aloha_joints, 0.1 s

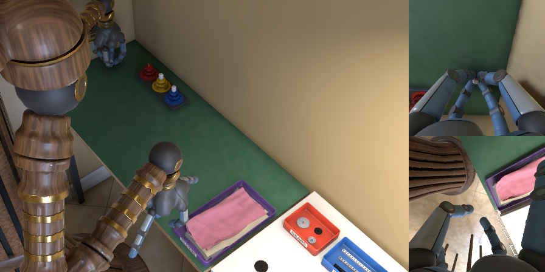R joints -53 -37 27 135 19 -99 91, 299 -212 974, -1 5 -100, 54 -84 -5, 28, tips 0 -24 179, 146 0 157, 0 24 179, -146 0 158. L joints 70 14 -22 71 5 -83 -78, 405 680 802, 0 0 -100, -88 48 0, 12, tips 0 14 179, 16 -1 178, -1 -17 179, -15 1 179. Torso joints 623. Base. Camera 21 -1018 2297, 29 59 -75, 91 -41 3
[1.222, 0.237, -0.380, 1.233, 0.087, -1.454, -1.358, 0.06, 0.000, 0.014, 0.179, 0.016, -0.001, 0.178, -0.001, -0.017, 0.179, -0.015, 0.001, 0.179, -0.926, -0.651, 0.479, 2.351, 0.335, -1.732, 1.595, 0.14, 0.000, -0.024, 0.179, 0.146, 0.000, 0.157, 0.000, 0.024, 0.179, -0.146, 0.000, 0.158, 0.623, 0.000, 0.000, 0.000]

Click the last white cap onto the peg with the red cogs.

[1.224, 0.228, -0.375, 1.291, 0.083, -1.504, -1.358, 0.00, 0.000, -0.001, 0.170, -0.004, 0.000, 0.167, 0.000, 0.003, 0.166, 0.007, -0.001, 0.166, -0.925, -0.651, 0.479, 2.351, 0.335, -1.731, 1.595, 0.14, 0.000, -0.024, 0.179, 0.146, 0.000, 0.158, 0.000, 0.024, 0.179, -0.146, 0.000, 0.157, 0.623, 0.000, 0.000, 0.000]
